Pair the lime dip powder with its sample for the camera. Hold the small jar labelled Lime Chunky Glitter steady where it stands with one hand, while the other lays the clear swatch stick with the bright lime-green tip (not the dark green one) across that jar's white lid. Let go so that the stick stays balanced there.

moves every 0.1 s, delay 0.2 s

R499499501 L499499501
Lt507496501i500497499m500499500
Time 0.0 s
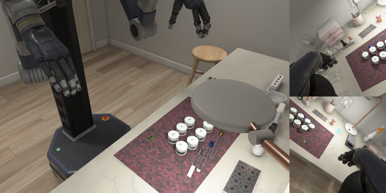C536 R443579378500600500576500435096t515488623i521606624m504606625r487607622l472604602e402596420 L530564431500600500424500565096t515512623i521394624m504394625r487393622l472396602e494580482

Lt537474501i501491496m500491499r500496499
R500500501 L500500501t558443487i503475486m500478495r499487495l497496497
Lt550418467i505470479m500461483r497472485l494491493
Lt510412453i505470475m500465479r496469480l490484486
Lt485438464i503484485r496479484l491484485
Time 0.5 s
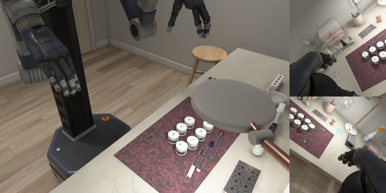C536 R443579378500600500576500435096t515488623i521606624m504606625r487607622l472604602e402596420 L530564431500600500424500565089t552489624i522385620m504384624r487388620l471395602e494580482

Li501495495m500491491l494492492
Lt488490495i501499499m500499499r499498498
Lt494502506i501510509m500523516r500512510l499501500
Lt491511513i502515513m501581519r504560521l503525513
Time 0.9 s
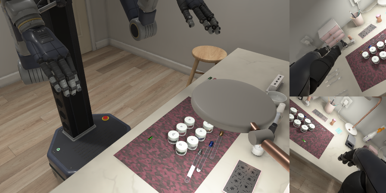C536 R443579378500600500576500435096t515488623i521606624m504606625r487607622l472604602e402596421 L530565431500600500424500565032t563401577i527358599m504349603r483358601l462381590e494580482

Lt484517516i502527518m501606480r507599492l511566504
Lt479518511i501520512m501581444r507586450l516577471
Lt483512505i500514507m501533445r504543439l511551450
Lt490506502i500506503
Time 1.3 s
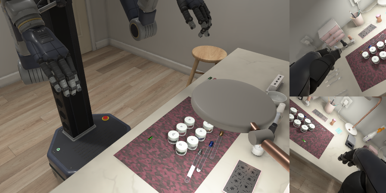C536 R443579378500600500576500435096t515488623i521606624m504606625r487607622l472604602e402596421 L530565431500600500424500565000t550409589i529375613m505427620r486420620l467412606e494580482

Lt497503501m500499493l503499484
Lt499502501i500502501m500500497l501499495
Rm500498500 Lt500502500r500500499
Ri498500500m500481499r500489501l500498501 Lm500500499
